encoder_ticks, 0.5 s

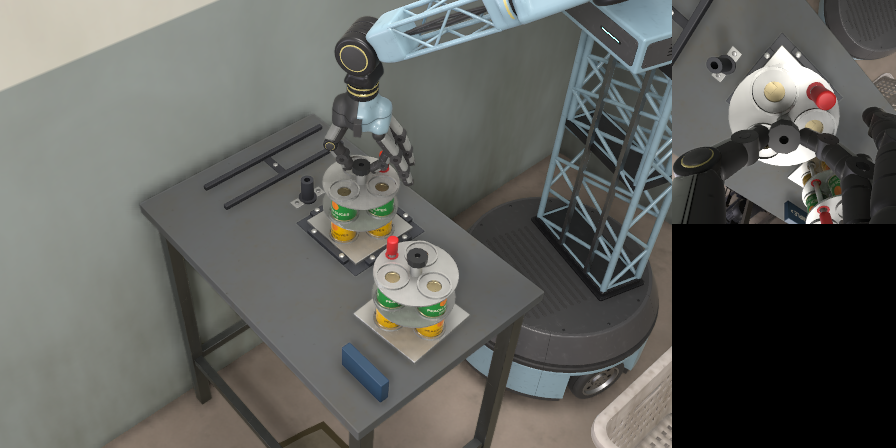R joints -51 69 -61 110 77 57 164, 669 71 187, -1 0 -100, -83 55 1, 29, tips 0 -27 175, 30 95 176, 0 25 178, -30 98 175. Torso joints 705. Base. Camera 1225 1204 1324, -28 -63 -72, -91 41 0
1468,2828,1351,3305,2923,2697,3912,29,0,-27,175,30,95,176,0,25,178,-30,98,175,705,0,0,2048

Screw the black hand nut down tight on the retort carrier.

1475,2808,1368,3308,2904,2670,3659,33,0,-30,176,30,95,176,0,27,178,-30,98,176,705,0,0,2048
